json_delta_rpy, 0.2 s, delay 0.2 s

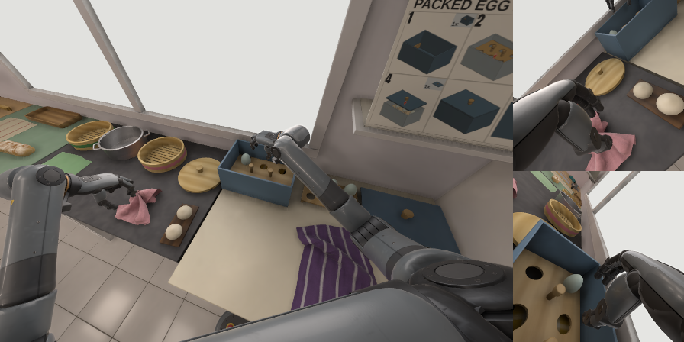R 683 -154 958, 35 3 -94, 73 61 29, 59, tips 17 9 124, 27 84 125, 6 84 124, -13 40 67. L 538 368 956, -1 -1 -100, -76 64 0, 44, tips 16 -16 124, 26 -77 125, 6 -77 124, -13 -40 67. Base. Camera 127 -16 1456, 66 -14 -74, -20 -98 0

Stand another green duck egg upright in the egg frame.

{"right": {"position": {"x": -28.5, "y": -35.6, "z": 1.9}, "rotation": {"roll": -1.1, "pitch": -0.1, "yaw": -3.4}}, "left": {"grip": 0.45}}
